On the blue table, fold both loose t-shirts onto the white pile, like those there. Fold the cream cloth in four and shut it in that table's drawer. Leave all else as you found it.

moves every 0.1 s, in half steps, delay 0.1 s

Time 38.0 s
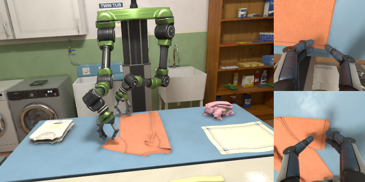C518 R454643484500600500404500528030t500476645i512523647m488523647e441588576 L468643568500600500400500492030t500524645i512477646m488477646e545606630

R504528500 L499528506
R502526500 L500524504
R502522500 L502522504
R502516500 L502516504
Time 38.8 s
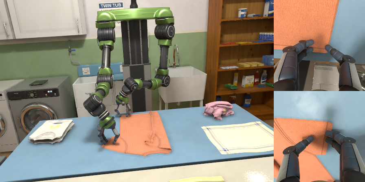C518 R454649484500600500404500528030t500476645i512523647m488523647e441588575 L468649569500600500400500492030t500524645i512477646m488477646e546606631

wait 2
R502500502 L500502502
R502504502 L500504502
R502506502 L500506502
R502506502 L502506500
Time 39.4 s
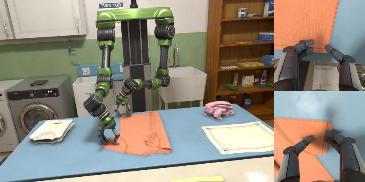C518 R454650484500600500404500528030t500476645i512523647m488523647e441588575 L468650569500600500400500492030t500524645i512477646m488477646e546606631

R502508502 L502506500
Ri500499499 L502506500
Rm500500499
R502506502
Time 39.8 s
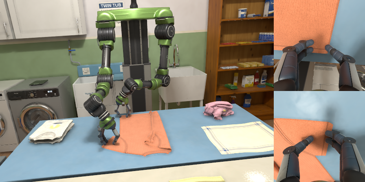C518 R454650484500600500404500528030t500476645i512523646m488523647e441587574 L468650569500600500400500492030t500524645i512477646m488477646e546606631

Rt500500501
Lt500501500
Rt500503500i500498500m500498500 Lm500501501
Rt500506498i500495499m500495499
Li500499501
Rt500503499i500497500m500497500
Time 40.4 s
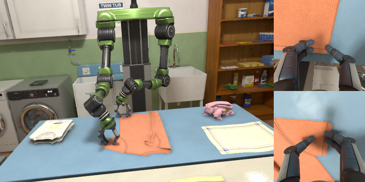C518 R454651483500600500404500528022t500481644i512519645m488520645e441587574 L468650569500600500400500492030t500524645i512478646m488477647e546606631

hold
Rt500499501i500501501m500501501
Lt500499500i500501500m500502500
R502504502t500507498i500495499m500495499 L504504502t500496500i500505500m500505500
R506504501t500516494i500488496m500488496 L508504503
R510504501t500523489i500481493m500481493 L510504503t500496500m500505500
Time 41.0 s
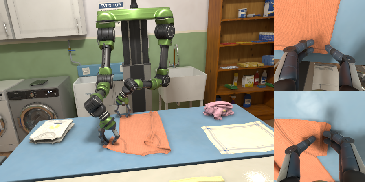C518 R455651483500600500404500528011t500486642i512515644m488515644e441587574 L468650569501600500400501492024t500522645i512480646m488480646e546606631

R512504499t500519491i500483494m500483494 L512504503t500496500i500505500m500505500
R512500499t500513494i500488496m500488496 L514504503t500496500i500504500m500504500
R512502499i500489496m500489497 L514504503t500496500i500504500m500504500
R512502499t500513494i500488496m500489496 L514504503t500496500i500504500m500504500
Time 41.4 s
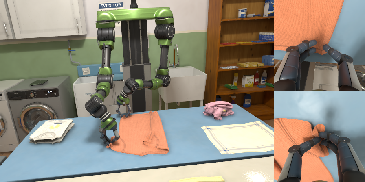C518 R456651483500600500404500528000t500495639i512507643m488507643e442587574 L470650569500600500400500492014t500517645i512486646m488486646e547606632

R512504499m500488495 L514506503t500496501i500503501m500503501
R510506499t500514493i500487495 L512506503t500496501i500503501m500503501
R508506501m500487495 L510506503t500496500i500503501m500503501
Lt500494499i500504500m500504500
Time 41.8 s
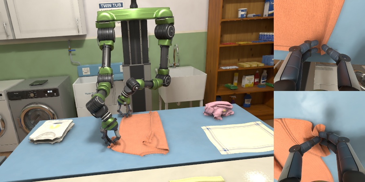C518 R457651482500600500404500528000t500495640i512507643m488507643e442587573 L471650569500600500400500492006t500513646i512490646m488491646e548606633

Ri500487494 L506506503t500494500i500505500m500504500
Rt500515492i500486494 Li500505500m500504500
Rm500487494 Lt500497500i500505500m500504500
Lt500500499i500506500m500505500
Li500506499m500506500
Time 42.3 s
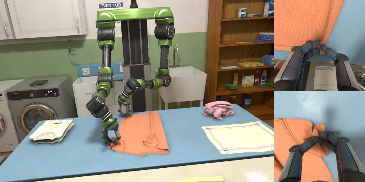C518 R458651482500600500404500528000t500495640i512507643m488507643e442587573 L471650569500600500400500492000t500511646i512494647m488494647e548606633

Lt500496499i500502499m500502499
Rm500486494 Lt500485494i500509495m500508495
Lt500476488i500516491m500515491
R502500504 L502504502t500472483i500520488m500519488
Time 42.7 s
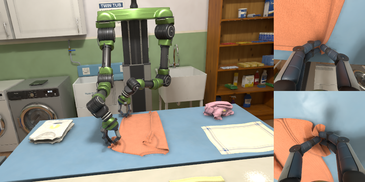C518 R458651482500600500404500528000t500495640i512507643m488507643e442587573 L471650569500600500400500492000t500509645i512496646m488496646e548606633

R504492504500498502500 L504500502502500502500m500519489
R506478505500494502500 L506494503502500504500
R510464505500492502500 L506490503499500506500i500519490
R514452505500490502500 L506484503499500506500t500475485
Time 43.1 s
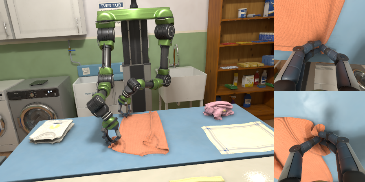C518 R458649482499600500403499526000t500495641i512506644m488506644e443587574 L472650569498600500400498492000t500508645i512497646m488497645e548606633

R517448508500490504500t500516492 L508482503499500506500
R521448508502488504500 L508482503499502508500
R526448506502488504500i500486493 L510482503499502508500
R528450504502486504500t500516491i500485493m500485493 L510484503499500508500
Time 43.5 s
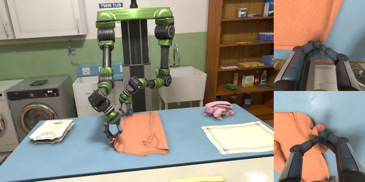C518 R461641483497600500402497520000t500496641i512507644m488507644e444587573 L473647569494600500400494493000t500508645i512497646m488497645e550606635

R532454505499486506500 L512484501499500510500
R535458507499484506500 L514484503499500512500
R541462508501484508500 L514486503499500512500
R543464508501486508500 L516486503499500512500
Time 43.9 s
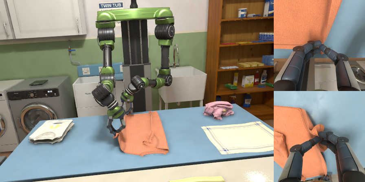C518 R467634484494600500401494512000t500496641i512506644m488506644e447586572 L474645569488599500401488493000t500508645i512497646m488497645e552607637

R547468508501486508500 L516488503499500512500
R548472506501488508500 L516488503499500512500
R549476508501488506500 L518490504499500510500
R552478507501488506500 L516490503499500510500
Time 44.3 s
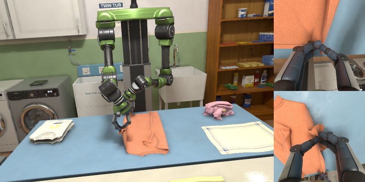C518 R474629485490599500401490504000t500496641i512506644m488506644e451584571 L477643569482598499402482493000t500508645i512497646m488497645e554607640

R553480509501488506500 L518492504499500510500
R548484506499488506500 L516494503499500508500
R544488506500490504500 L514496503499500508500
R534492505500494504500 L510496501
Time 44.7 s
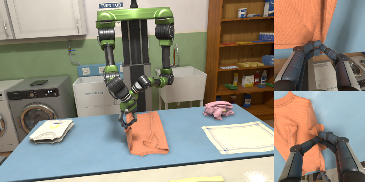C518 R482627486486599500401486498000t500496641i512506644m488506644e455582569 L479642570477597499403477493000t500508645i512497646m488497645e556606643

R526494504500496502500 L508498503500500504500
R516496503
R508496503500498500500 L504498502500500502500
hold
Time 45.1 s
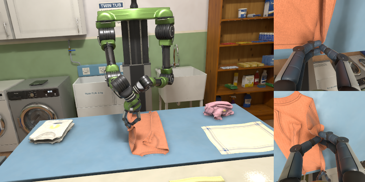C518 R485626486485599499401485496000t500496641i512506644m488506644e457582569 L480642570475597499403475493000t500508645i512497646m488497645e557606644

hold
hold
hold
R508500503500498502500 L502500502500500502500
R518502504500496504500 L508500503500500504500
